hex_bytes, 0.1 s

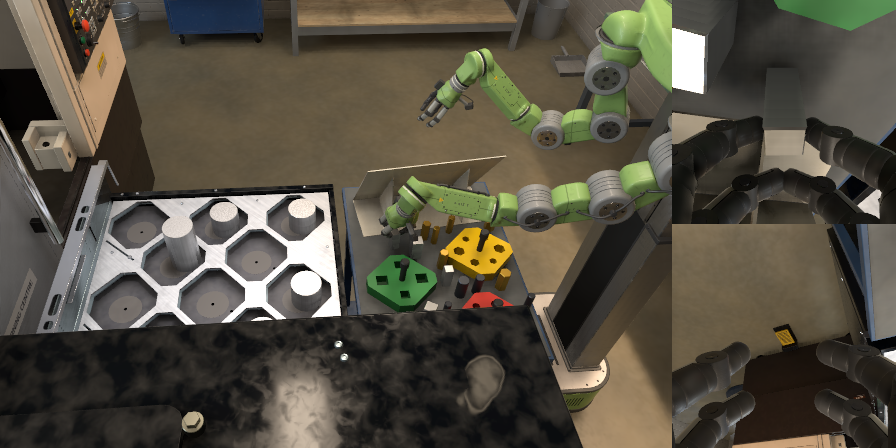R 327 1087 1506, -49 86 13, -27 0 -96, 41, tips 18 -28 146, 18 29 146, -18 28 146, -18 -28 146. L 201 1226 1121, -12 93 36, -94 0 -33, 19, tips 18 17 146, 18 -18 146, -18 -5 144, -18 5 144. Base. Camera 1302, 2 73 68, 100 -2 0

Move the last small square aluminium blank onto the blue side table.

800800800800800800AD48008008008008008008008008008008008007FE7FB806800800800F6F800800800800800800800800800800800800800800800
